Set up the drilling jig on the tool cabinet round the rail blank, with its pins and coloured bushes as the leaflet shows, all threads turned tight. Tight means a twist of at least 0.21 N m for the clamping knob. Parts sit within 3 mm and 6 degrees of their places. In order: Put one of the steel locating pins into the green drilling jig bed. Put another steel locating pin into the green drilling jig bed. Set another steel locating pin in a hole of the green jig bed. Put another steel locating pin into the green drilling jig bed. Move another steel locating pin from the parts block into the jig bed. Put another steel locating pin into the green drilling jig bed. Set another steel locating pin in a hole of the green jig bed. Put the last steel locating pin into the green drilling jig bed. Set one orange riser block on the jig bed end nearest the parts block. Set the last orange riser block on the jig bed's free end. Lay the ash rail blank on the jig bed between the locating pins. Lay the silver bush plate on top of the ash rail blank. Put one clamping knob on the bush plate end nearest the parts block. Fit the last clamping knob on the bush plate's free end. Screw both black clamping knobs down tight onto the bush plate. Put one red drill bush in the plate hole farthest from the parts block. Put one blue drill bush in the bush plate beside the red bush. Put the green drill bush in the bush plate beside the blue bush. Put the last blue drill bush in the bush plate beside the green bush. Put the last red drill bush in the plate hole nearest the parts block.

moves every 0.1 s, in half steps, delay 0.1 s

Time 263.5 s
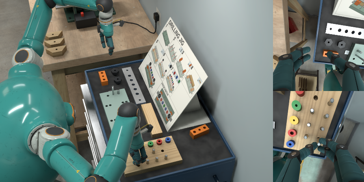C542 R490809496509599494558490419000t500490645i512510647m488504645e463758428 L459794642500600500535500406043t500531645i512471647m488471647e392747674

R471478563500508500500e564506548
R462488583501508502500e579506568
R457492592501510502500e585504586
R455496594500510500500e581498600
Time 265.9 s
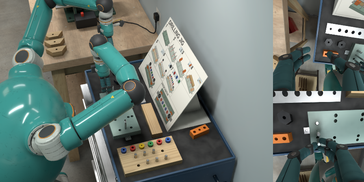C542 R457810591506599492527490404000t500490645i512509647m488504645e488757529 L459794642500600500535500406043t500531645i512471647m488471647e392747674

hold
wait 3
R502502501
R504504501
R504508501
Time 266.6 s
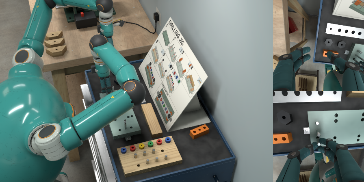C542 R457811591506599492527490404000t500490645i512509647m488504645e488758529 L459794642500600500535500406043t500531645i512471647m488471647e392747674

R502510501
R500512500
R500512500
R500510500
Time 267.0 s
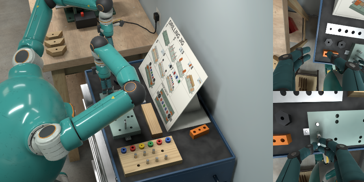C542 R458813591506599492527490404000t500490645i512509647m488504645e489759529 L459794642500600500535500406043t500531645i512471647m488471647e392747674

R500510500
R500510500
R500512500
R500508500
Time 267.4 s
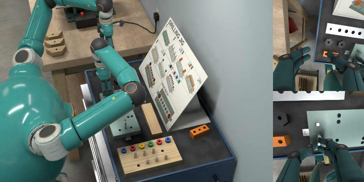C542 R458815591506599492527490404000t500490645i512509647m488504645e489760529 L459794642500600500535500406043t500531645i512471647m488471647e392747674

hold
hold
Rt500502499i500497499
Rt500501500i500499500
Rt500498500i500501500m500502500
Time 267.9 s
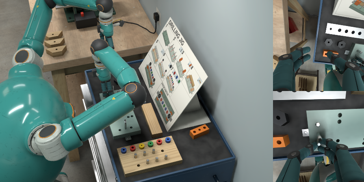C542 R458816591506599492528490404000t500490645i512510647m488504645e489760529 L459794642500600500535500406043t500531645i512471647m488471647e392747674

Rt500497500i500503500m500503500
Rt500496500i500504500m500505500
Rt500495500i500505500m500507501
Rt500497500i500503499m500507501
